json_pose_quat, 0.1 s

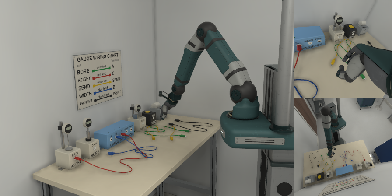R 471 -319 128, 32 27 -91, 24 -95 -19, 7, tips 18 31 107, 18 63 108, 6 44 74. Base. Camera 261 1294 626, 17 -96 -22, -98 -17 -3
{"arm": {"position": [0.471, -0.319, 0.128], "rotation": [0.118, -0.971, -0.102, -0.179], "gripper": 0.007, "thumb": [0.018, 0.031, 0.107], "index": [0.018, 0.063, 0.108], "middle": [0.006, 0.044, 0.074]}, "base": [0.000, 0.000, 0.000]}

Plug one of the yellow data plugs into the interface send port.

{"arm": {"position": [0.471, -0.320, 0.128], "rotation": [0.119, -0.971, -0.102, -0.180], "thumb": [0.018, 0.031, 0.106], "index": [0.018, 0.063, 0.107]}, "base": [0.030, -0.001, -0.085]}
